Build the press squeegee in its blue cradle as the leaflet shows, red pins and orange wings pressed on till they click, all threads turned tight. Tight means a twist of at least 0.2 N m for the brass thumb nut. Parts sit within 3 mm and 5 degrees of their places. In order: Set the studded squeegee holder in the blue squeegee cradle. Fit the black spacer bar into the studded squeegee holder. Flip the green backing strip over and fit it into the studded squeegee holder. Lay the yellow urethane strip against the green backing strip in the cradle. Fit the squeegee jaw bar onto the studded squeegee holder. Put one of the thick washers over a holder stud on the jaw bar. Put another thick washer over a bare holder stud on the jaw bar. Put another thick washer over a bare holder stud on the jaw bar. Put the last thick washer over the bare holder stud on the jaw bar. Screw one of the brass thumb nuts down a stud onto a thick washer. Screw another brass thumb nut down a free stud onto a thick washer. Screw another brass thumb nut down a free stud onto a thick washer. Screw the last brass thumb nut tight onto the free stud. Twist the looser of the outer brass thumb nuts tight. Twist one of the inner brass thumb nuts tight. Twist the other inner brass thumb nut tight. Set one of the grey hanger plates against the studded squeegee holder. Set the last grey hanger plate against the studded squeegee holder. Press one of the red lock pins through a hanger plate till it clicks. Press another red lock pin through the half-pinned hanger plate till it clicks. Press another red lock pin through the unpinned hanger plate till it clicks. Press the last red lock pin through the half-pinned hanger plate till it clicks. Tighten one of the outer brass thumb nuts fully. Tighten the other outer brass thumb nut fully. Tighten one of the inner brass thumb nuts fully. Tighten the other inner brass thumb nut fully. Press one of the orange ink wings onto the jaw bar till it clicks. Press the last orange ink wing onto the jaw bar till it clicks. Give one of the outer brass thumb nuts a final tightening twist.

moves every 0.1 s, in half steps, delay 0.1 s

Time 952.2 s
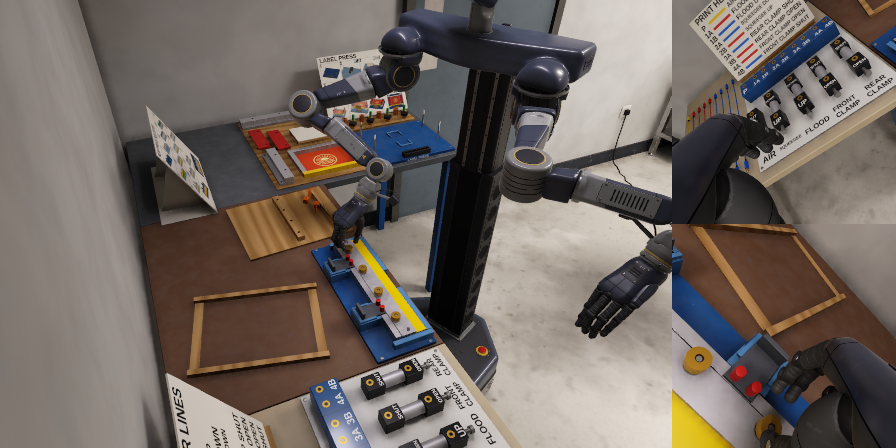C537 R509732539498600500420499439033t515523624i524571626m506571625r490540566l479539559e477653603 L634684422500600500591500541096t515512623i521394624m504394625r487393622l472396602e597631470

R501510515501478498500
hold
R499500502500498500500
hold
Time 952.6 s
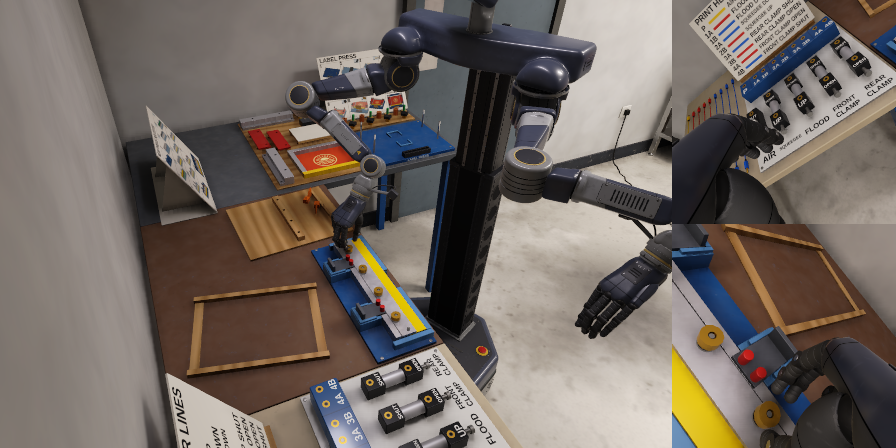C537 R509733542499600500430500429033t515523624i524571626m506571625r490540566l479539559e475647607 L634684421500600500591500541096t515512623i521394624m504394625r487393622l472396602e597631470

hold
R501510503
R501520504
R499524504
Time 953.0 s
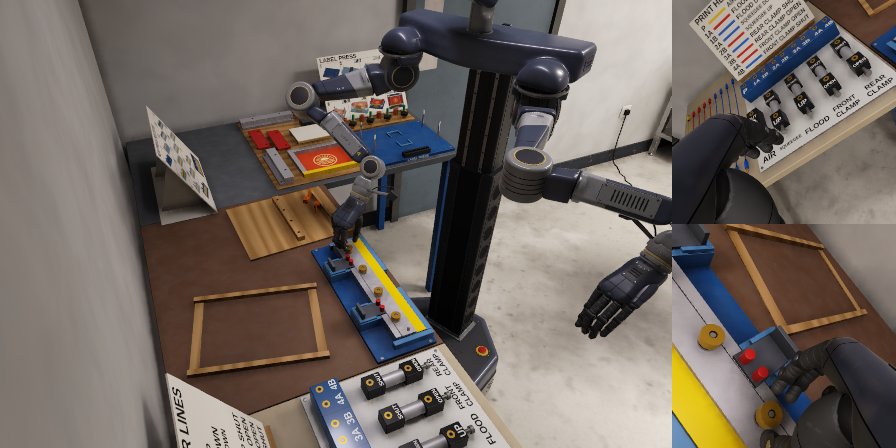C537 R509735542500600500430500429033t515523624i524571626m506571625r490540566l479539559e475648607 L634684421500600500591500541096t515512623i521394624m504394625r487393622l472396602e597631470

R499522502501502498500
R499514502
hold
hold
